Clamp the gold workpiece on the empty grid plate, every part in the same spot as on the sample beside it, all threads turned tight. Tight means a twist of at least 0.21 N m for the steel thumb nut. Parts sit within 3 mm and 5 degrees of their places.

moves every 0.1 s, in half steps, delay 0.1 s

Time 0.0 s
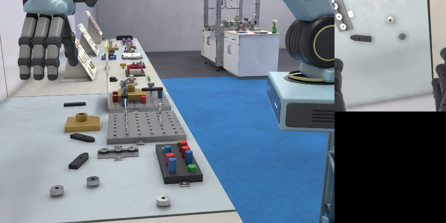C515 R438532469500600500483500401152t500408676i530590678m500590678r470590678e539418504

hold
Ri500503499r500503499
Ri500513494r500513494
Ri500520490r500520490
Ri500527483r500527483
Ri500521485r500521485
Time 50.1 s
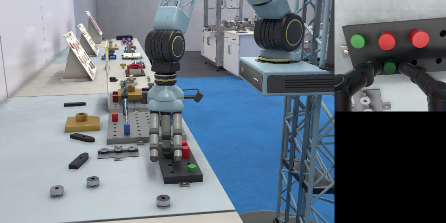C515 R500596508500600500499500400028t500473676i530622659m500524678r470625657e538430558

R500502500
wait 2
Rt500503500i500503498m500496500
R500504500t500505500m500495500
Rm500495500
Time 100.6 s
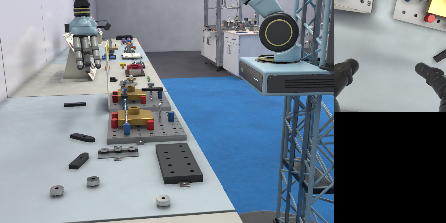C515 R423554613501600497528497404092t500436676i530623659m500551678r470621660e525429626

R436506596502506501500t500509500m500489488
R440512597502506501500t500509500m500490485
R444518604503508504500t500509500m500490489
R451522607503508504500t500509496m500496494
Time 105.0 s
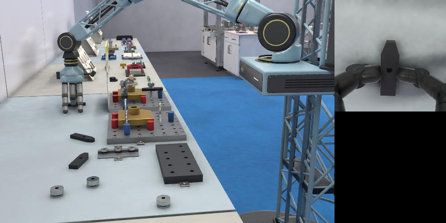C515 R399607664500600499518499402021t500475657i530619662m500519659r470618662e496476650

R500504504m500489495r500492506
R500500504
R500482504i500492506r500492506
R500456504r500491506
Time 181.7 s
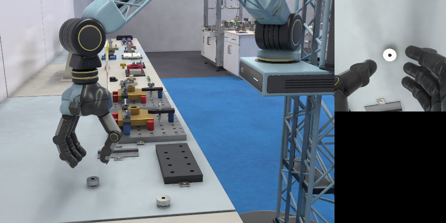C515 R454589468500600500401500514044t500465676i530532678m500533678r470533678e534458527

R499528502
R499512502
R501504503
hold
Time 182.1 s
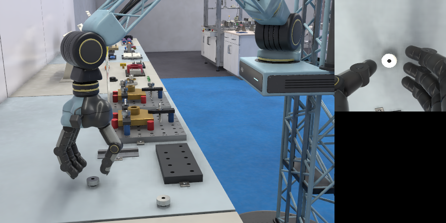C515 R454594468500600500401500514044t500465676i530532678m500533678r470533678e533461525

hold
hold
R500502500t500504500i500497500m500496500r500496500
R501508498t500507500i500493500m500493500r500493500
R501526498500498500500t500510500i500490500m500490500r500490500
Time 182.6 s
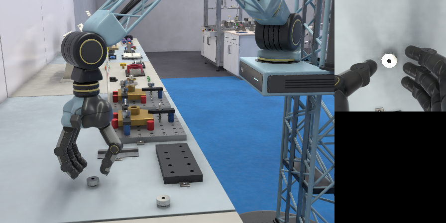C515 R454594468500600500401500514040t500467676i530531678m500531678r470531678e533461525

R500540500t500501500i500500501m500499500r500499500
R499534502t500504499i500499500m500498500r500498500
R500516500t500502500i500498500m500498500r500498500
R502504501t500500501i500494500m500495500r500495500
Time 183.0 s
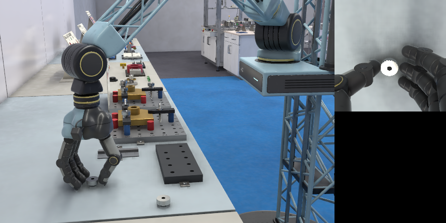C515 R454601468500600500401500514030t500472675i530526678m500526678r470526678e531465524

Rt500499500m500495500r500495500
Rt500501500i500500499m500499500r500500499
Rt500505498i500500499m500499499r500500499
Rt500508498i500499499m500498499r500499499
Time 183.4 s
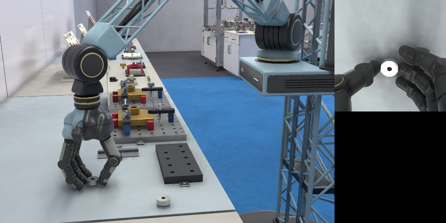C515 R454601468500600500401500514027t500473676i530522678m500523678r470522678e531465524

R500498500
R499482502i500498500m500495499r500497500
R502460505500498500500t500505499i500498500m500493498
R508436520500488500500r500498500
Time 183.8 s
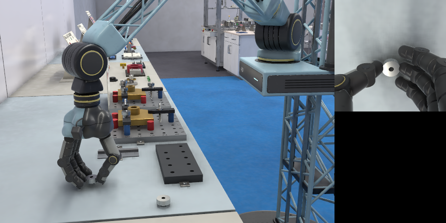C515 R454599468500600500401500513024t500476675i530521677m500524678r470520677e531464524

R514422538500476500500t500505499i500498500m500492498
R522424567500458500500r500499500
R529432590500442500500m500491498r500499500
R535446605500432500500i500499500r500499500
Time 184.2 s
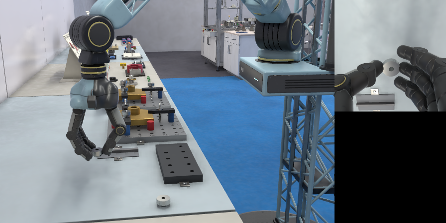C515 R458584478499600499401499489024t500477675i530519677m500524679r470518677e535451533

R537458610502428501500t500506499r500499500
R537470613502426501500
R539476614500426500500
R540482616500424500500e514444588
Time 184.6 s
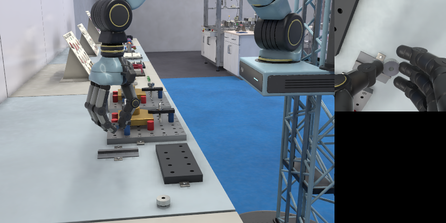C515 R466575502498600498421497439024t500477676i530518677m500524679r470518677e538433553

R540486616500424500500i500499500m500492498r500499500
R539492614503426499500t500505498
R536494612503428499500t500504499m500493498
R536496607501430498500t500503499i500501500r500501500
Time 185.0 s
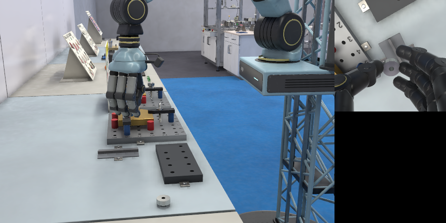C515 R475573527499600497466497406024t500477676i530517677m500524679r470517677e542421572

R536496603498432499500t500502499
R532498601500434500500m500494498
R531500598501436498500
R533502595501436498500t500504499m500492497
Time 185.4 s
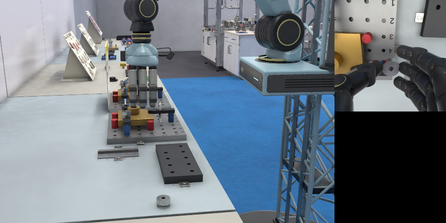C515 R482572549500600496517496401024t500476676i530518677m500524679r470518677e545415590

R533500595501438498500t500506498i500499500m500491497r500499500
R533500595501440498500t500507498
R530500591501440498500i500498500r500498500
R529502589501440498500i500499500r500499500
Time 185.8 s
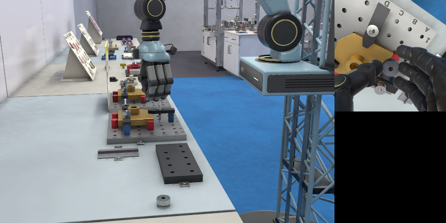C515 R490572569502600496559496420024t500476676i530518677m500523678r470517677e550412603

R524510568501454498500t500506498m500493498
R514518538500474500500t500505499i500501500r500501500
R504520515500488500500t500504499
R502516505m500493498
